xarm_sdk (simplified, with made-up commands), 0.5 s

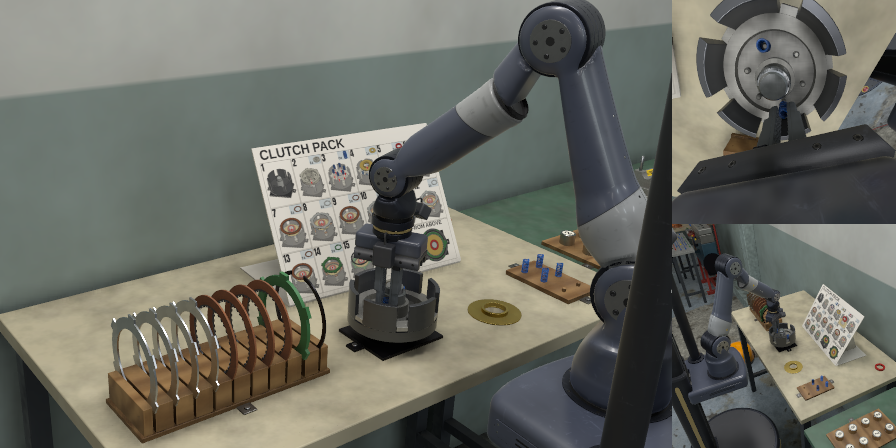R 419 162 89, 0 0 -100, -83 -55 0, 12. Base. Camera -586 985 749, 76 -53 -38, -56 -83 5
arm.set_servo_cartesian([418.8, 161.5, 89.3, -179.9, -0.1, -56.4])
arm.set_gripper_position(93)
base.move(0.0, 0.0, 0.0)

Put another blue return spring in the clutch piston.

arm.set_servo_cartesian([418.5, 161.6, 80.3, -179.9, -0.1, -56.4])
arm.set_gripper_position(0)
